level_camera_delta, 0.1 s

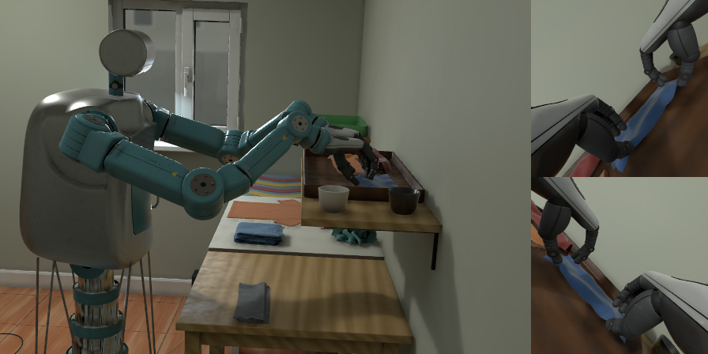R 252 325 1593, 46 88 9, 87 -47 17, 21, tips 15 29 125, 21 65 125, 4 65 125. L 262 325 1736, 44 89 -15, -84 46 29, 21, tips 15 -29 124, 21 -65 125, 4 -65 125. Base. Camera 710, 1 21 98, 100 -4 0

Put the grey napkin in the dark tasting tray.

R494485501500500502501t500500500i500500500m500500500 L495485501500500502501t500500500i500500501m500500500 B500500500
